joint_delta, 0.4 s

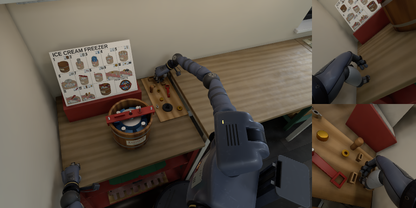R joints 68 66 -78 38 127 -61 -83, 556 -632 25, 9 -12 -99, 79 62 0, 8, tips 15 35 124, 24 57 126, 6 57 125, -10 41 58, -21 40 53. L joints 73 49 -90 85 97 -21 -21, 647 169 42, 24 -24 -94, -66 67 -34, 24, tips 15 -27 124, 24 -66 126, 7 -66 125, -10 -40 66, -21 -40 59. Torso joints 574. Base. Camera 203 355 1063, 22 -59 -78, -91 -42 6

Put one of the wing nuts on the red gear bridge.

R527532498567467499554492t501511497i499495498m500496498r499501499l500501499 L500501500501500500500501t500500500i500499500m499499501r500500500l500500500 B500500500
